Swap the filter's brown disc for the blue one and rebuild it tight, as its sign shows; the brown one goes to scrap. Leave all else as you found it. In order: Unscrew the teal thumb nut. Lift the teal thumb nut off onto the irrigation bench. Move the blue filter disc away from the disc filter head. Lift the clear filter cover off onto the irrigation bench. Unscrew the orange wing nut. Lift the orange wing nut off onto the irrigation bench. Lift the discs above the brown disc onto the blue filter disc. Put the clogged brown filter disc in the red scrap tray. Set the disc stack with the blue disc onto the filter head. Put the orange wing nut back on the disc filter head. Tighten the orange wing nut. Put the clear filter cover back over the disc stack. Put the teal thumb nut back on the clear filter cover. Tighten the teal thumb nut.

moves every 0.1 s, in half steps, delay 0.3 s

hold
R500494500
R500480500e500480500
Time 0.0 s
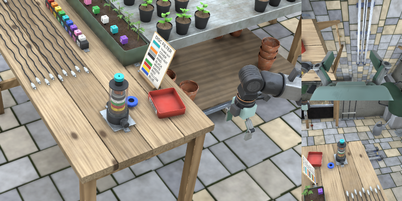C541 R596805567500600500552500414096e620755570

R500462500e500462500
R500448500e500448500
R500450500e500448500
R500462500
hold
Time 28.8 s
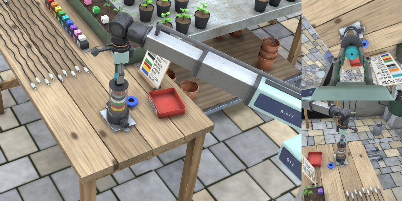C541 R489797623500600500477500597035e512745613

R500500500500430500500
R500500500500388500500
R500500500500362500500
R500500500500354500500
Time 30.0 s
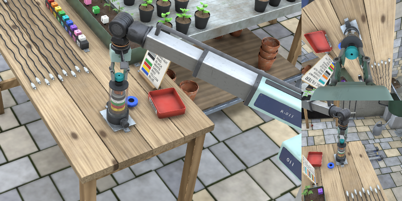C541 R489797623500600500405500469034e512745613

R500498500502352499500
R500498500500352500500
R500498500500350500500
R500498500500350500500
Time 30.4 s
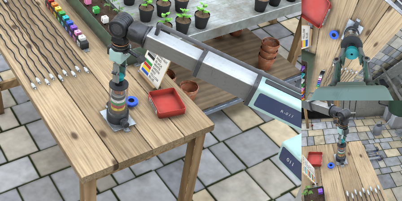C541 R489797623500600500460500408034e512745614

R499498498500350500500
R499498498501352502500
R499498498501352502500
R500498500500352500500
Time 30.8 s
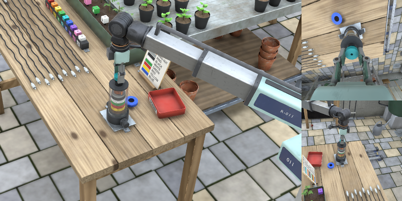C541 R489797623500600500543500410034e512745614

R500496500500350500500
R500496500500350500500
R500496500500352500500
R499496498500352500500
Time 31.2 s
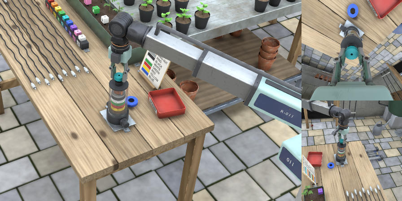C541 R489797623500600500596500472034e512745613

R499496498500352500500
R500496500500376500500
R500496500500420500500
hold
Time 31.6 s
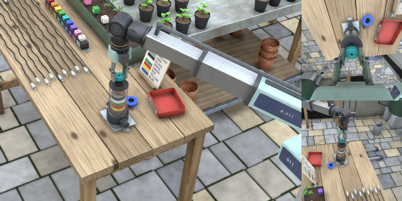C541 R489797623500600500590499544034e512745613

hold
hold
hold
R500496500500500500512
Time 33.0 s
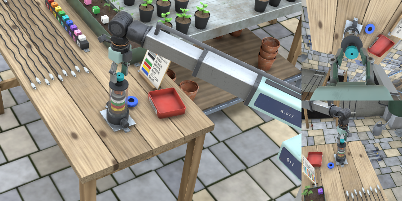C541 R489797623500600500570500571049e512744613

R500502500500656500500
R500500500500656500500
R500502500500658500500
R500500500500658500500
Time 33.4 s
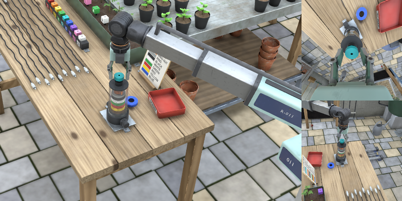C541 R489797623500600500600500493049e512744613

R500500500500658500500
R500500500500656500500
R500500500500656500500
R500500500500656500500
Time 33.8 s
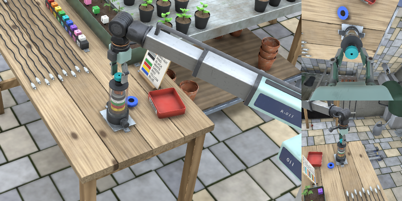C541 R489797623500600500557500418049e512745613

R500502500500658500500
R500502500500658500500
R500502500500658500500
R500500500500656500500
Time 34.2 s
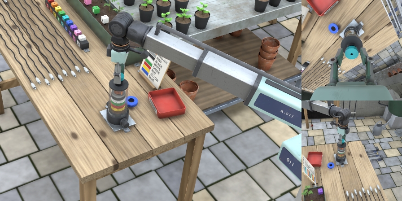C541 R489797623500600500482500402049e512745613

R500500500500656500500
R500500500500656500500
R500500500500658500500
R500500500500658500500
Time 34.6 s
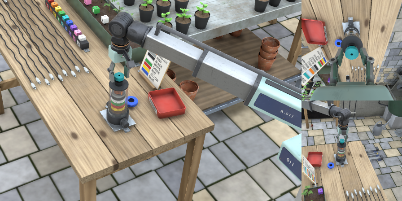C541 R489797623500600500407500462049e512745613

R500500500500658500500
R500500500500652500500
R500500500500622500500
R500500500500586500460
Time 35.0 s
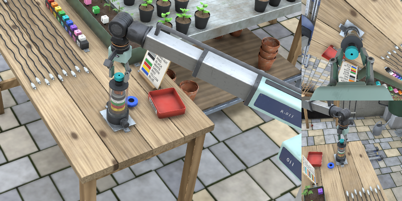C541 R489797623500600500413500549049e512745613

R500500500500548500460
R499500498500522500460
R499500498500506500460
R499500498500500500490
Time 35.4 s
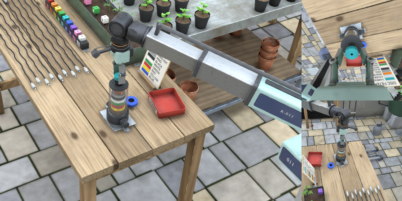C541 R489797623500600500468500595049e512745613

R500502500500500500490
R500500500500492500490
R500500500500452500500
R500500500500408500500
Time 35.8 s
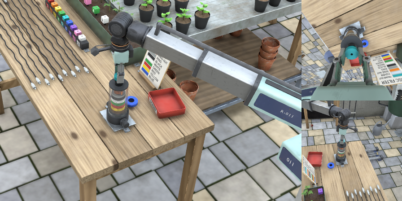C541 R489797623500600500478500597034e512745613

R499500498500372500500
R499500498500358500500
R499500498500352500500
R500500500500352500500
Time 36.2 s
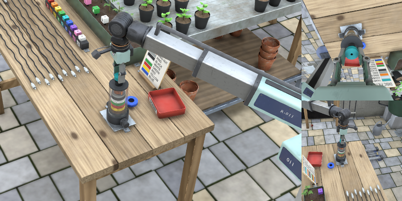C541 R489797623500600500450500586034e512745613

R500500500500350500500
R500500500500350500500
R500500500500350500500
R499498498500352500500
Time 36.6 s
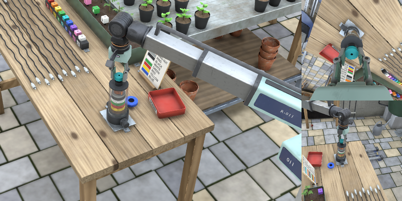C541 R489797623500600500402500521034e512745613

R499498498500352500500
R499498498500352500500
R500498500500352500500
R500498500500350500500
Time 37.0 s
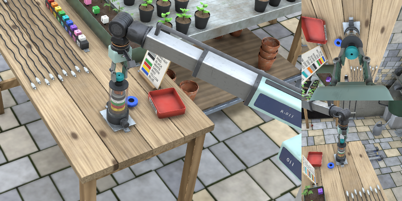C541 R489797623500600500420500441034e512745613

R500498500500350500500
R500498500500350500500
R499498498500352500500
R499498498500352500500
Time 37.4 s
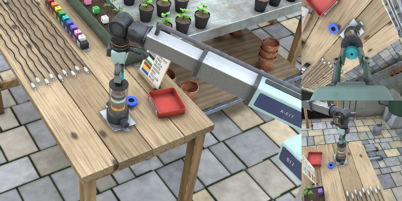C541 R489797623500600500491500400034e512745613

R499498498500352500500
R500498500500350500500
R500496500500350500500
R500496500500352500500
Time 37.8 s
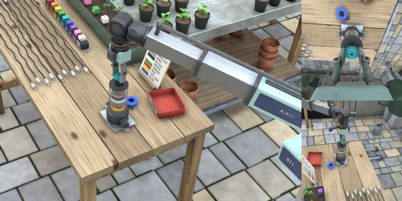C541 R489797623500600500569500427034e512745613

R500496500500352500500
R500496500500352500500
R499496498500350500500
R499496498500358500500
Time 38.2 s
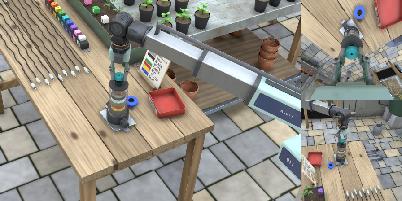C541 R489797623500600500600500503034e512745613

R500496500500398500500
R500496500500444500500
hold
hold
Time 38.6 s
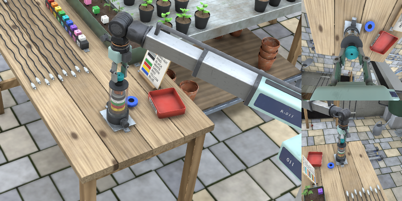C541 R489797623500600500565500576034e512745613

hold
hold
R499496498500500500512
hold
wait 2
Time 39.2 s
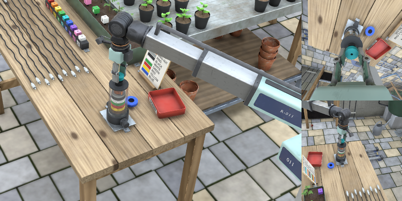C541 R489797623500600500553500585034e512744613

R501502502500524500500
R501502502500570500500
R501502502500612500500
R500500500500638500500
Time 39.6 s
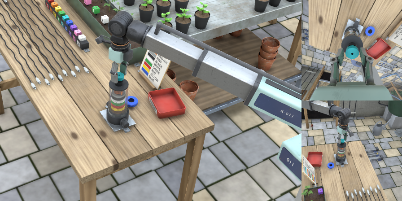C541 R489796623500600500553500585047e511744613

R500500500500644500503
R500500500500648500500
R500502500500648500500
R500502500500648500500
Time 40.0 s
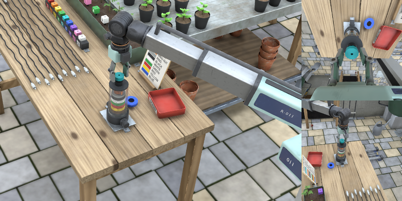C541 R489797623500600500587500549046e512744614

R502500499500648500500
R500500500500648500500
R500500500500648500500
R500500500500648500500
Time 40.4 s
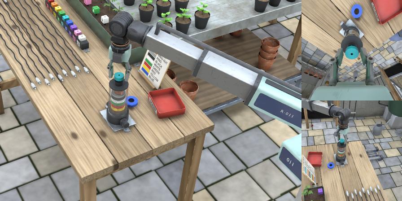C541 R489797623500600500595500468049e512744614

R500502500500646500500
R500500500500648500500
R500500500500648500500
R500500500500648500500
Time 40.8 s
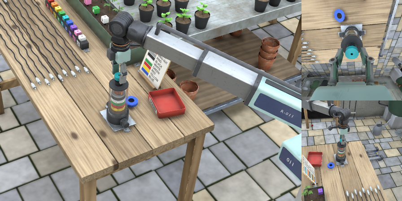C541 R489797623500600500539500408049e512744613

R500500500500648500500
R500502500500648500500
R500502500500648500500
R500502500500648500500
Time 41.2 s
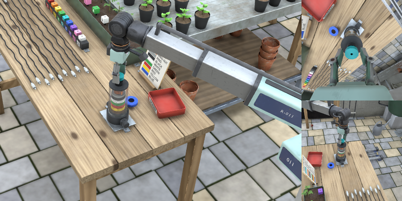C541 R489797623500600500457500410049e512744613

R500500500498646501500
R500500500498646501500
R500500500500626500500
R500500500500592500500
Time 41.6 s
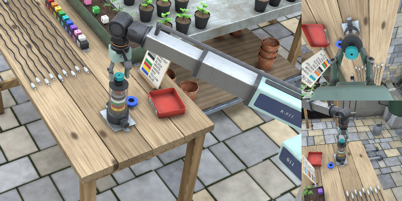C541 R489797623500600500408500462049e512745613

R500500500500554500460
R500500500500526500460
R500500500500510500460
hold
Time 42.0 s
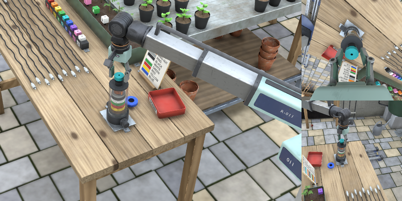C541 R489797623500600500408500538049e512745613

R500500500500500500462
hold
R500500500500474500500
R500500500500428500500
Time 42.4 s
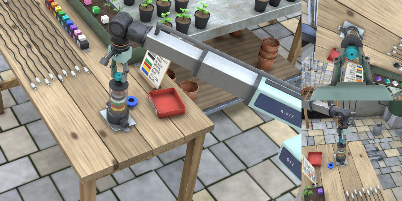C541 R489797623500600500415500553034e512745613

R500500500500386500500
R500500500500362500500
R500498500500354500500
R500498500500352500500
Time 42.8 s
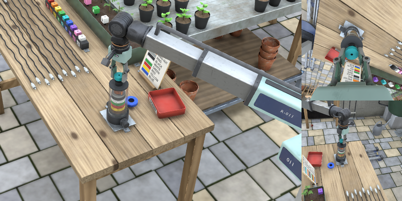C541 R489797623500600500412500548034e512745613

R500498500500352500500
R500498500500352500500
R500498500500352500500
R500498500500350500500
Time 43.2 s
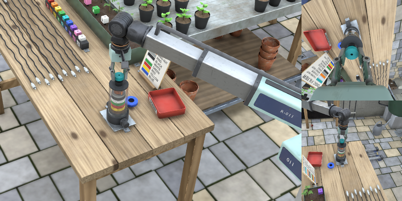C541 R489797623500600500407500464034e512745613

R500498500500350500500
R500498500500350500500
R499498498500350500500
R499496498500352500500
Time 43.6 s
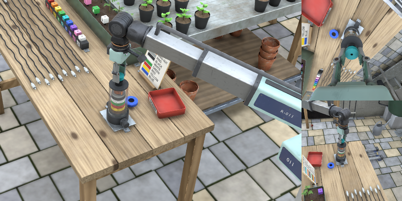C541 R489797623500600500455500411034e512745613

R499496498500352500500
R500496500500352500500
R500496500500350500500
R500496500500350500500
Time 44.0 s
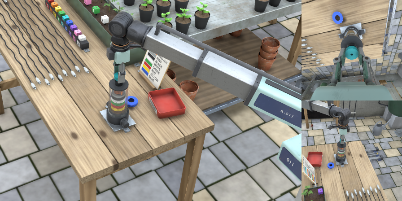C541 R489797623500600500547500412034e512745613

R500496500500350500500
R499496498500352500500
R499496498500376500500
R499496498500422500500
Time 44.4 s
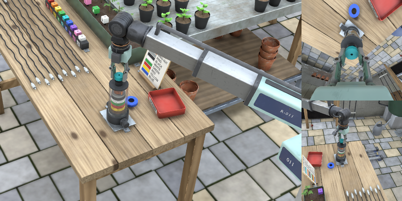C541 R489797623500600500597500477034e512744613

R500498500500464500500
hold
R500500500
hold
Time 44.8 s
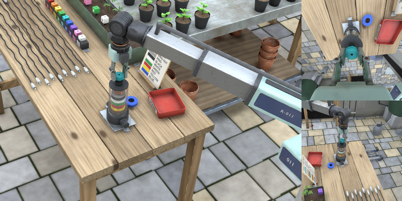C541 R489797623500600500590500543034e512744613

R502496499
R503476498500502500500
R508456497500504500500
R522452493500506500500
R538468489500508500500
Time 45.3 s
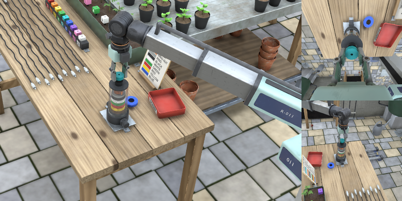C541 R489796623500600500586500551034e512744613

R564506482500514500500
R585544476500520500500
R597580472500528500500
R601606472500536500500
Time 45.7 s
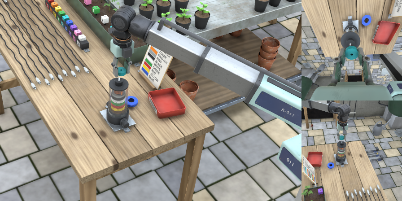C541 R492790622500600500587500549034e514738612

R593624475500542500500
R585634476500546500500
R570640478500548500500
R557646482500548500500
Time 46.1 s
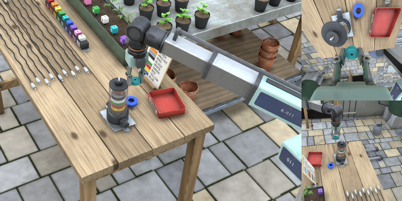C541 R504798618500600500592500538034e529748608

R542644487500546500500
R529638493500540500500
R515612497500530500500
R506586498500520500500
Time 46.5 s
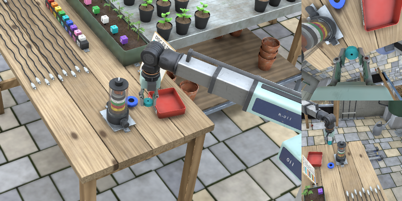C541 R519823614500600500600500510034e542768604

R502560499
R500544500
R500526500
R500512500
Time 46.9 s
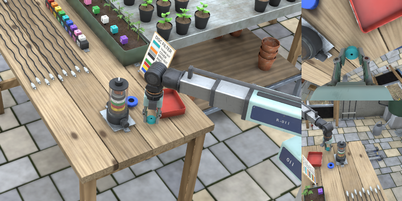C541 R523842613500600500600500491034e546785603

hold
R500502500500500500515
hold
hold
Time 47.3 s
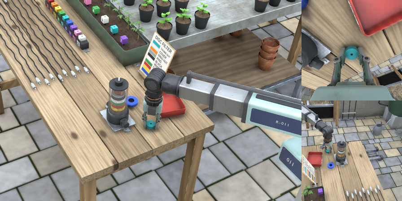C541 R523849613500600500599500488034e546790603

hold
hold
hold
R500478500
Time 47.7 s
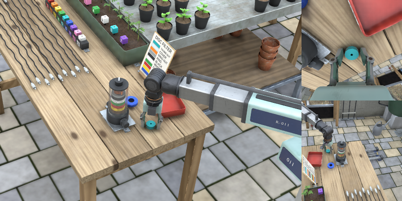C541 R523849613500600500599500488049e546790603

R499458506
R493444526500502500500
R483444554500504500513
R462450592500508500500
R444456618500512500525
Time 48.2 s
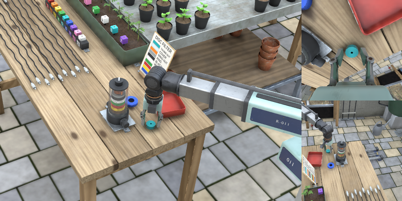C541 R523845613500600500599500488049e546788603

R426466632500518500500
R416478631500520500500
R421492609500518500500
R434506582502514499500
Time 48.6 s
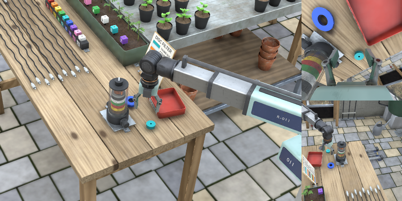C541 R518838625500600500599500485074e540780614

R457522547
R478530521
R493526507500502500500
hold
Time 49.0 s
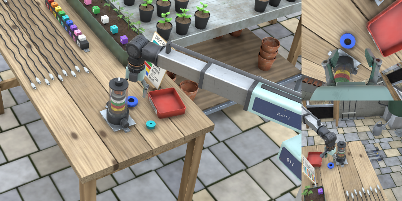C541 R504836646500600500596500474074e527778632

R500506500
hold
hold
hold
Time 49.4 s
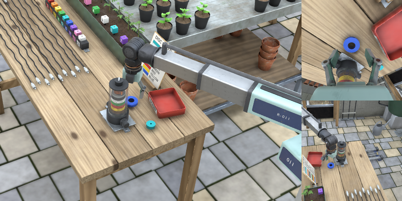C541 R502840647500600500596500473074e523782635

R502522503
R502542506
R502558506
R499554503
R500536500
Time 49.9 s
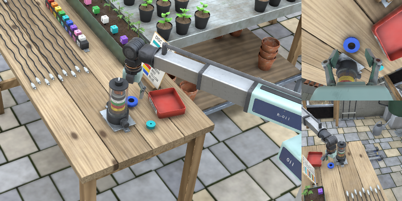C541 R502840647500600500596500472074e524782635

hold
hold
R500500500500500500460
R500500500500500500460
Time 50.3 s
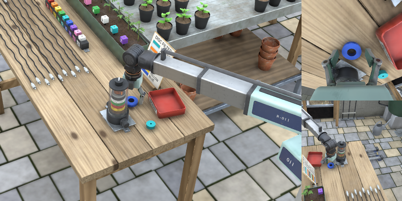C541 R502849648500600500596500473074e524790635

R500500500500500500460
R500500500500500500460
R500500500500500500490
R500500500500500500490
